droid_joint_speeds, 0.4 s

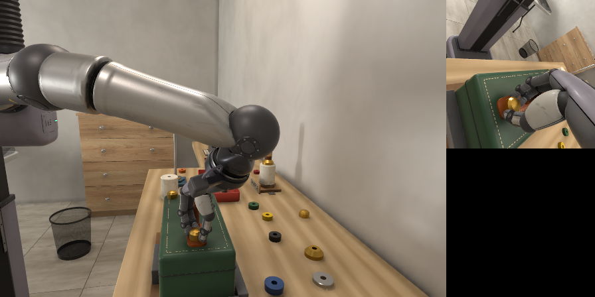R joints 99 47 49 38 147 103 41, 481 -376 940, 0 1 -100, -53 85 1, 17, tips 14 24 104, 20 54 105, 5 52 105, -8 36 47. Torso joints 792. Base. Camera 451 -782 1168, 17 96 -21, 99 -17 2

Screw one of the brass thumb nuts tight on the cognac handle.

[-0.01, -0.05, -0.01, -0.04, -0.05, 0.06, -0.13, 0.73, -0.004, -0.047, 0.013, 0.003, 0.035, 0.010, 0.002, 0.022, 0.009, 0.000, 0.000, 0.000, 0.000, 0.000, 0.000, 0.000]
